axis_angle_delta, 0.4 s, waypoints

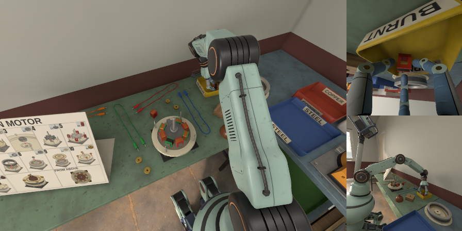R 505 -303 39, -31 -42 -85, 53 -82 21, 42, tips 0 -31 147, 24 16 146, -23 14 146. Base. Head -25 55. Camera 46 179 623, 52 -24 -82, -42 -91 0

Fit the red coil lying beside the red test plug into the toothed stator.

position: 0.0 0.0 0.4; rotation: -0.29 -0.47 -0.83 0.7; gripper: 4.2; thumb: 0.0 0.2 0.0; index: 0.1 -0.1 0.0; middle: -0.1 0.1 0.0
base: 0.0 0.0 0.0
head: -0.2 -0.1
